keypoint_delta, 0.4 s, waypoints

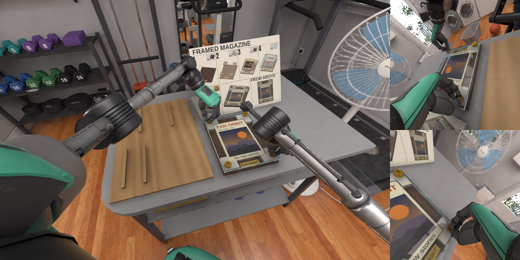R 243 451 316, 0 100 1, 90 -1 43, 0, tips 13 41 123, 22 49 122, 6 53 123, -10 41 61, -21 40 55. L 36 450 498, 2 100 0, -84 1 55, 0, tips 20 -40 123, 24 -59 125, 6 -52 123, -10 -41 61, -21 -40 55. Base. Head 25 40. Camera 1302, -4 72 69, 100 5 0

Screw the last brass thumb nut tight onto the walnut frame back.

R502507502496501496504501500t502496501i502508503m500504502r500500503l500499503 L500511503501500499493501504t496498499i499505499m500499501r500499497l500499498 B500500500 E497500
